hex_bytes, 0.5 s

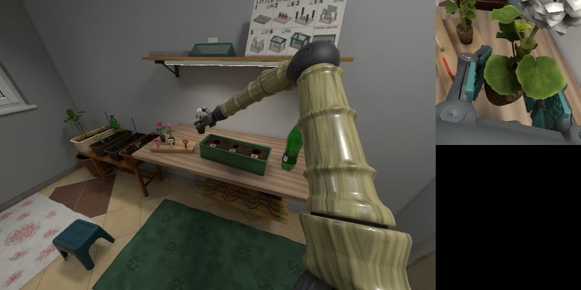R -117 392 923, -61 55 57, 68 0 73, 56. Base. Head -28 31. Camera 578, 0 52 86, 100 0 0

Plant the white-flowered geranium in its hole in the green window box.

70A94B3CA42B7F3A9F86F800800800800800
